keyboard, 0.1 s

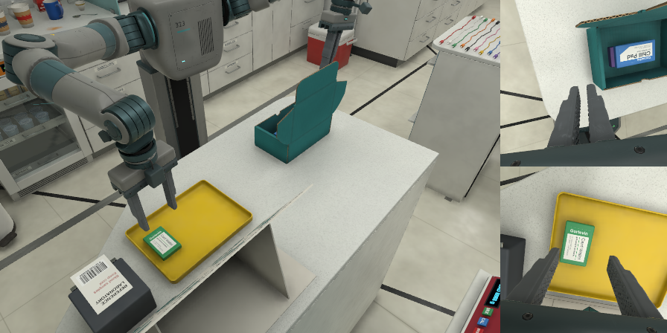R -220 612 524, 0 100 1, 65 -1 76, 69. L 233 532 1068, -17 97 -17, -69 -24 -69, 11. Base. Camera 718, -1 67 74, 100 2 0

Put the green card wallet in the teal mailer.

-
